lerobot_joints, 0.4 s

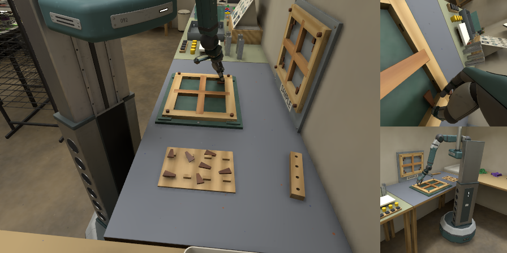R joints -86 82 85 -25 -41, 108 575 853, 41 12 -91, -47 88 -10, 13, tips 15 27 124, 15 67 125, 6 43 74. Torso joints 900. Base. Camera 586 -389 1366, -45 65 -62, 82 58 1
{"j1.pos": -86.3, "j2.pos": 81.7, "j3.pos": 84.9, "j4.pos": -25.0, "j5.pos": -41.3, "grip.pos": 14, "thumb_x.pos": 15.1, "thumb_y.pos": 27.1, "thumb_z.pos": 124.3, "index_x.pos": 15.2, "index_y.pos": 67.1, "index_z.pos": 125.2, "middle_x.pos": 6.4, "middle_y.pos": 43.4, "middle_z.pos": 74.0, "t1.pos": 899.7, "forward.pos": 0.0, "left.pos": 0.0, "turn_left.pos": 0.0}

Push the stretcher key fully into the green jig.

{"j1.pos": -88.1, "j2.pos": 80.7, "j3.pos": 79.5, "j4.pos": -6.5, "j5.pos": -66.4, "grip.pos": 14, "thumb_x.pos": 15.3, "thumb_y.pos": 27.1, "thumb_z.pos": 124.3, "index_x.pos": 15.1, "index_y.pos": 66.3, "index_z.pos": 125.2, "middle_x.pos": 6.3, "middle_y.pos": 43.6, "middle_z.pos": 74.3, "t1.pos": 899.7, "forward.pos": 0.2, "left.pos": 0.0, "turn_left.pos": 0.0}
